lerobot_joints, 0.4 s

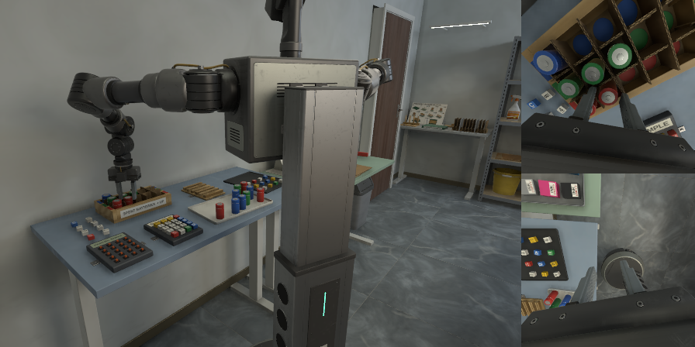R joints 112 62 -121 126 -74 2 22, 403 -400 219, 0 1 -100, -78 -63 0, 42. L joints 90 49 -123 83 -57 4 103, 523 449 81, 0 0 -100, -39 -92 0, 42. Torso joints 871. Base. Camera -767 511 545, 85 -43 -30, -45 -89 1
{"right_j1.pos": 111.6, "right_j2.pos": 61.7, "right_j3.pos": -120.9, "right_j4.pos": 125.5, "right_j5.pos": -74.4, "right_j6.pos": 1.6, "right_j7.pos": 22.1, "right_grip.pos": 38, "left_j1.pos": 90.1, "left_j2.pos": 48.9, "left_j3.pos": -122.9, "left_j4.pos": 83.4, "left_j5.pos": -57.2, "left_j6.pos": 3.7, "left_j7.pos": 102.9, "left_grip.pos": 38, "t1.pos": 870.6, "forward.pos": 0.0, "left.pos": 0.0, "turn_left.pos": 0.0}

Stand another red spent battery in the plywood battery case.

{"right_j1.pos": 111.6, "right_j2.pos": 61.8, "right_j3.pos": -120.9, "right_j4.pos": 125.6, "right_j5.pos": -74.4, "right_j6.pos": 1.5, "right_j7.pos": 22.1, "right_grip.pos": 38, "left_j1.pos": 94.2, "left_j2.pos": 50.6, "left_j3.pos": -121.5, "left_j4.pos": 89.2, "left_j5.pos": -61.7, "left_j6.pos": 3.1, "left_j7.pos": 105.4, "left_grip.pos": 38, "t1.pos": 870.6, "forward.pos": 0.0, "left.pos": 0.0, "turn_left.pos": 0.0}
